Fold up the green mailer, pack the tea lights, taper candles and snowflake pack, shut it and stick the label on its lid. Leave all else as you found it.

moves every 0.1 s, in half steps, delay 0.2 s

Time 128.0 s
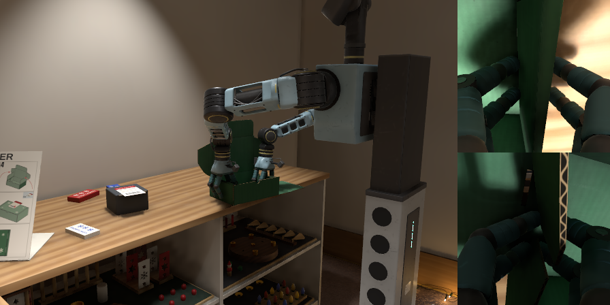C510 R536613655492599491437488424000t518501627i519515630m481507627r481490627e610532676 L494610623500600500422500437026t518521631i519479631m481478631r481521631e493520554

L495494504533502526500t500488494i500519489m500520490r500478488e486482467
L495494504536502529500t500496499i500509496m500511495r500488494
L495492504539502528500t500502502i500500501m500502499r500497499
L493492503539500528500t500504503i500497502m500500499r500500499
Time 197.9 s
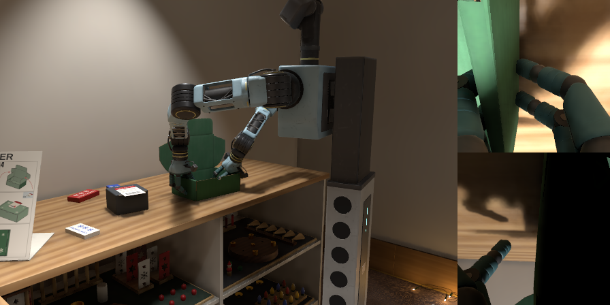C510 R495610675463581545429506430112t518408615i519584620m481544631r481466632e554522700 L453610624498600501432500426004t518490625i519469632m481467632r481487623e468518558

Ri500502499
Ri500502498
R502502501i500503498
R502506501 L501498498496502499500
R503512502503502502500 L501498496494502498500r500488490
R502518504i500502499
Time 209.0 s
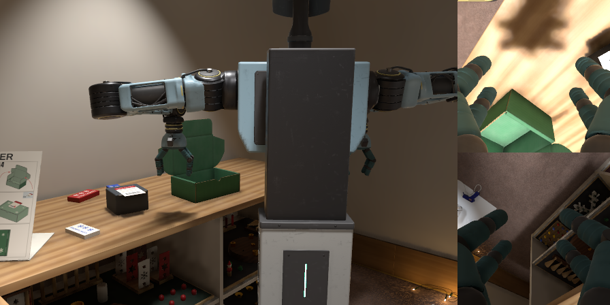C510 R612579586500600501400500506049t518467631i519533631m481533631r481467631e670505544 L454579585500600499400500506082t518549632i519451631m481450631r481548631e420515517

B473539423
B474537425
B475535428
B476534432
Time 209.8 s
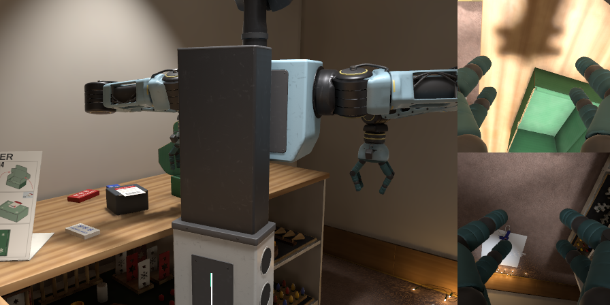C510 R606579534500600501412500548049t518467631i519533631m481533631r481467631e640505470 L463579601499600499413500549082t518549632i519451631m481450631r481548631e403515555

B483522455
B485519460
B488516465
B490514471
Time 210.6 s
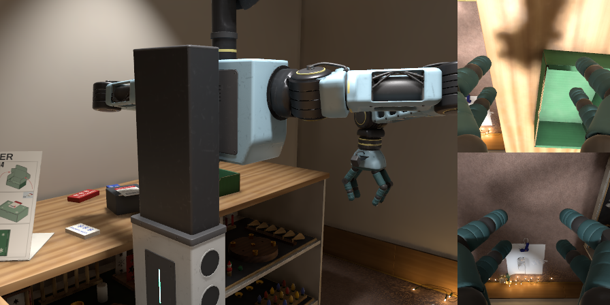C510 R594579510500600500426500567049t518467631i519533631m481533631r481467631e610505438 L470579608499600500426500567082t518549632i519451631m481450631r481548631e401515577

hold
hold
hold
hold
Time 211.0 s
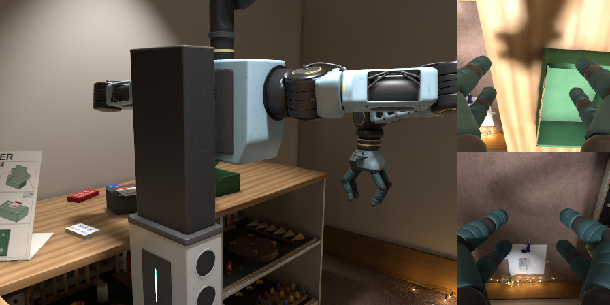C510 R593579508500600500426500568049t518467631i519533631m481533631r481467631e608505436 L471579608499600500427500568082t518549632i519451631m481450631r481548631e401515579

hold
L468502501500498500500
L437506504502494501500
L400508506503490502500
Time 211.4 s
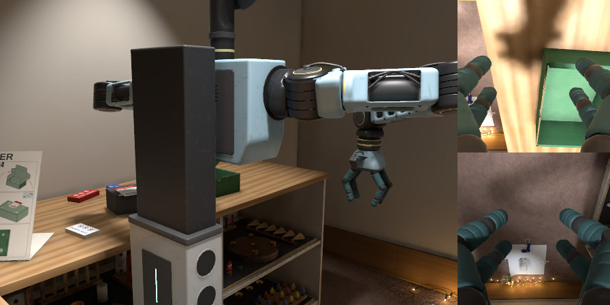C510 R593579508500600500426500568049t518467631i519533631m481533631r481467631e608505435 L471579608499600500427500568082t518549632i519451631m481450631r481548631e401515579

L379510506502488504500e452530394
L362512510502488504500
L354514511502486504500
L350514513503486507500e477508401
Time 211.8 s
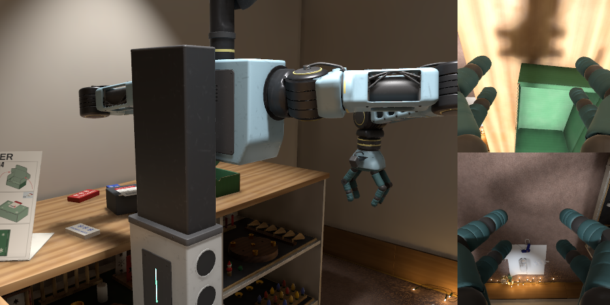C510 R593579508500600501426500568049t518467631i519533631m481533631r481467631e608505435 L453580609498600501423498564082t518549632i519451631m481450631r481548631e394519565

L349514515503486507500e485506414
L349514518503486507500e491504430
L349514518504486505500e496500445
L348514520504486505500e498496460
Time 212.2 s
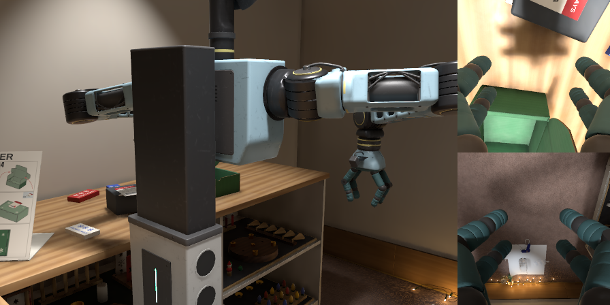C510 R593579508500600500426500568049t518467631i519533631m481533631r481467631e608505436 L431582611497600501419496558082t518549632i519451631m481450631r481548631e390522547

L348512520504486505500e499498473
L348512520503484507500e499498487
L349512522504484508500e499496502
L349512522504486508500e500500514
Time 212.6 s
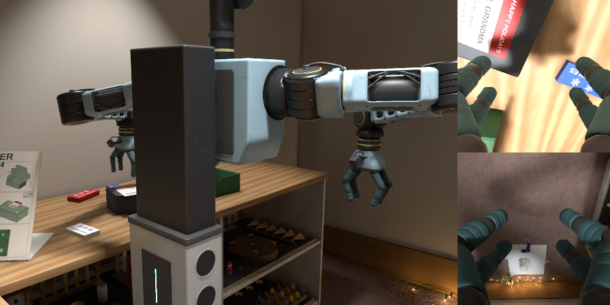C510 R593579508500600501426500568049t518467631i519533631m481533631r481467631e608505436 L401585615494600502414494550082t518549632i519451631m481450631r481548631e389522539

L350512523504486508500e502502523
L356512522504486505500
L361512521504486505500
L380510519504488505500
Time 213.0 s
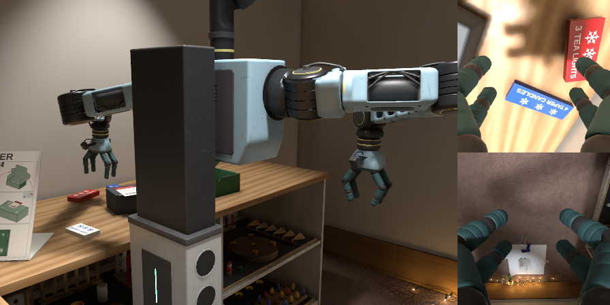C510 R593579508500600501426500568049t518467631i519533631m481533631r481467631e608505435 L378587618492600503410491543082t518549632i519451631m481450631r481548631e389522541

L401506516503490507500
L438502510
L471500505
hold
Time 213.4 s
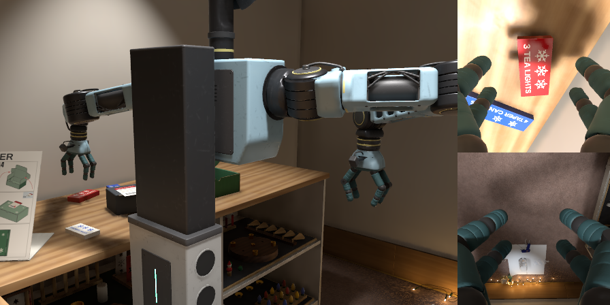C510 R593579508500600500426500568049t518467631i519533631m481533631r481467631e608505435 L354590621490599504407489535082t518549632i519451631m481450631r481548631e390522549

hold
hold
hold
hold
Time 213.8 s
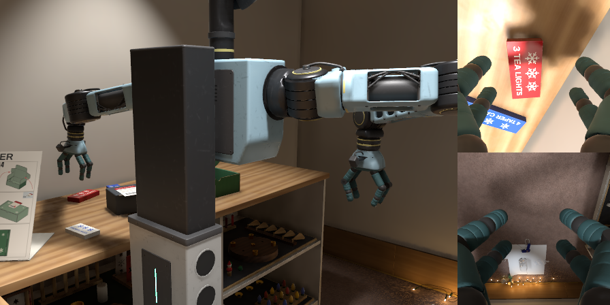C510 R593579508500600500426500568049t518467631i519533631m481533631r481467631e608505436 L352590622488599504407488535082t518549632i519451631m481450631r481548631e390522551

L503498499
hold
L503498499
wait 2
L505512511t500499500i500502500m500503500r500498500
L512528522t500492500i500513500m500513500r500487500
L517544533t500498500i500504500m500504500r500496500
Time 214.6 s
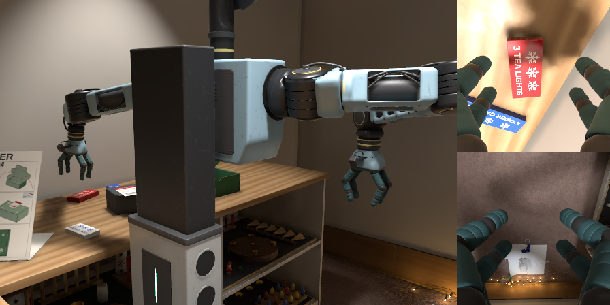C510 R593579508500600500426500568049t518467631i519533631m481533631r481467631e608505436 L352590622488599504407487535082t518549632i519451631m481450631r481548631e390522551

L516552537t500489499i500516499m500516499r500484499
L514558533t500502499i500496499m500496499r500505499
L513560528
L510558518i500492500m500492500r500509500
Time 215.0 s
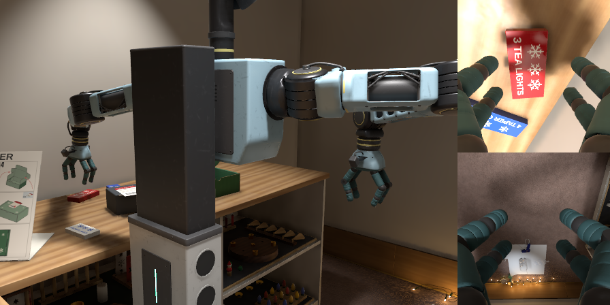C510 R593579508500600500426500568049t518467631i519533631m481533631r481467631e608505436 L354595626488599504407488535070t518544632i519458632m481458632r481542632e392524557

L506552509t500502500
L502542501
L501534498
L501522498
